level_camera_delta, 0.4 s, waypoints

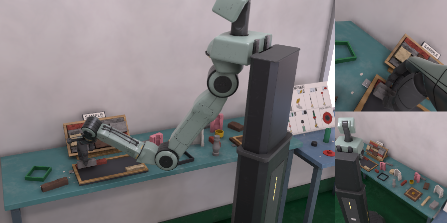R -371 937 1603, -1 100 3, -38 -3 93, 22, tips 19 34 148, 31 74 150, 8 76 149, -14 51 67. Base. Camera 1802, 1 39 92, 100 -2 0

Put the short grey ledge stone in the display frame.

R499509503497499499485t503523493i498487496m499489496r500499501
